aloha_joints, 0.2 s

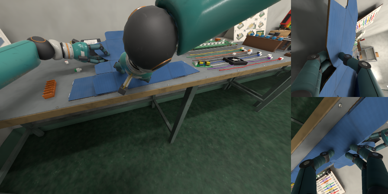R joints 96 24 -103 103 18 -65 56, 508 90 847, 73 31 -61, 3 87 49, 32, tips 0 -21 143, 12 34 147, -12 22 146. L joints 41 29 5 62 89 -51 83, 677 257 851, 70 -64 -30, -10 -51 85, 0, tips 0 5 143, 12 -10 146, -12 -10 146. Torso joints 467. Base. Head 6 42. Camera 189 8 1022, 74 8 -67, 10 -99 0
[0.716, 0.500, 0.079, 1.074, 1.550, -0.893, 1.446, 0.00, 0.000, 0.005, 0.143, 0.012, -0.010, 0.146, -0.012, -0.010, 0.146, 1.675, 0.426, -1.805, 1.798, 0.317, -1.134, 0.976, 0.25, 0.000, -0.021, 0.143, 0.012, 0.034, 0.147, -0.012, 0.022, 0.146, 0.467, 0.000, 0.000, 0.000, 0.104, 0.734]

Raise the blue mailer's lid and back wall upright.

[0.722, 0.500, 0.076, 1.079, 1.551, -0.898, 1.453, 0.00, 0.000, -0.004, 0.138, 0.012, 0.000, 0.141, -0.012, 0.003, 0.141, 1.702, 0.377, -1.936, 1.795, 0.155, -1.165, 0.904, 0.09, 0.000, -0.013, 0.141, 0.012, 0.015, 0.144, -0.012, 0.011, 0.143, 0.466, 0.000, 0.000, 0.000, 0.104, 0.732]
